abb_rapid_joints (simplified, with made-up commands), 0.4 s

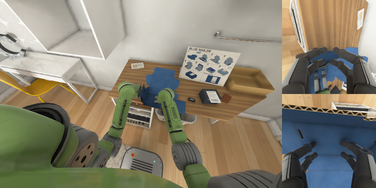R joints -21 -20 73 47 19 -91 -46, 561 -74 24, 42 4 -91, -7 100 1, 64, tips 18 -41 146, 18 39 145, -18 42 147, -18 -41 147. L joints -5 -7 21 117 37 -113 -140, 543 129 131, 62 -3 -78, 78 -3 62, 14, tips 18 18 144, 18 -12 142, -18 -15 143, -18 12 142. Torso joints 701. Base. Camera 100 -30 722, 57 17 -80, 24 -97 -3
T_ROB_R: MoveAbsJ [-21.3,-19.9,72.6,46.8,18.6,-91.2,-45.6], v10, fine, tool0;
T_ROB_R: g_MoveTo 64.0;
T_ROB_R: Set_thumb [17.7,-41.5,145.6];
T_ROB_R: Set_index [18.4,38.6,145.2];
T_ROB_R: Set_middle [-18.4,41.5,146.7];
T_ROB_R: Set_ring [-18.4,-41.4,146.8];
T_ROB_L: MoveAbsJ [-4.8,-7.2,21.4,116.7,37.2,-113.0,-140.0], v10, fine, tool0;
T_ROB_L: g_MoveTo 13.7;
T_ROB_L: Set_thumb [18.3,17.6,143.6];
T_ROB_L: Set_index [18.4,-12.1,142.0];
T_ROB_L: Set_middle [-18.4,-15.2,142.7];
T_ROB_L: Set_ring [-18.4,11.9,141.8];
Set_torso [700.5];
Set_base [0.0,0.0,0.0];

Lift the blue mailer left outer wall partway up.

T_ROB_R: MoveAbsJ [-21.4,-19.9,71.1,46.4,17.8,-89.8,-46.4], v30, fine, tool0;
T_ROB_R: g_MoveTo 67.5;
T_ROB_R: Set_thumb [18.2,-42.2,146.2];
T_ROB_R: Set_index [18.4,41.3,146.8];
T_ROB_R: Set_middle [-18.4,41.1,146.6];
T_ROB_R: Set_ring [-18.4,-41.8,146.8];
T_ROB_L: MoveAbsJ [-15.0,-5.9,22.6,114.5,31.8,-114.5,-131.5], v150, fine, tool0;
T_ROB_L: g_MoveTo 44.8;
T_ROB_L: Set_thumb [18.3,30.4,146.7];
T_ROB_L: Set_index [18.4,-30.4,147.1];
T_ROB_L: Set_middle [-18.4,-39.8,148.1];
T_ROB_L: Set_ring [-18.4,29.8,147.0];
Set_torso [699.6];
Set_base [-0.1,0.0,0.0];
